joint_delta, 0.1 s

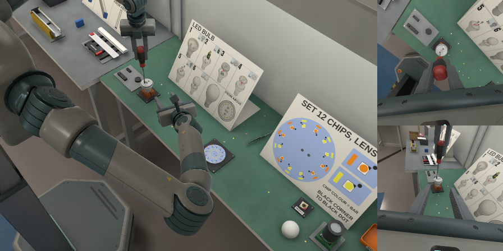R joints 46 72 -76 123 -58 18 -65, 494 -177 229, 32 86 -41, 94 -34 0, 52. L joints 90 24 -97 104 -91 82 130, 563 55 242, -1 -1 -100, 76 -65 0, 29. Torso joints 791. Base. Camera -62 -924 1277, 41 45 -79, 74 -67 0

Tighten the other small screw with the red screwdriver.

R502500499500499500502500 L499500494501497494157471 B500500500
